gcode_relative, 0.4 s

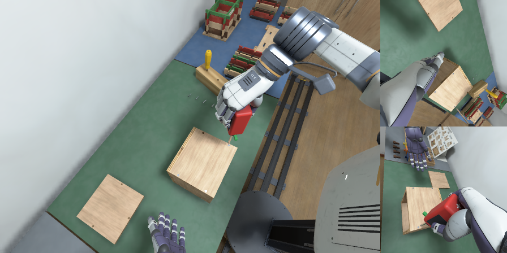R 398 -88 360, -4 5 -100, 62 78 1, 35, tips 22 23 124, 20 75 126, 3 71 125, -12 65 122, -28 67 110. L 432 170 288, 19 -97 -15, -36 -21 91, 28, tips 55 -104 75, 26 -140 101, 5 -153 102, -18 -144 98, -40 -123 85. Base. Camera 376 175 773, 26 -40 -88, -87 -49 -3

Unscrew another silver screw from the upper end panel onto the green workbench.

T1 G91 G1 X-3.2 Y-2.0 Z-8.2 A0.0 B0.0 C0.0 S19.1
T2 G91 G1 X0.0 Y0.0 Z0.0 A0.0 B0.0 C0.0 S28.5
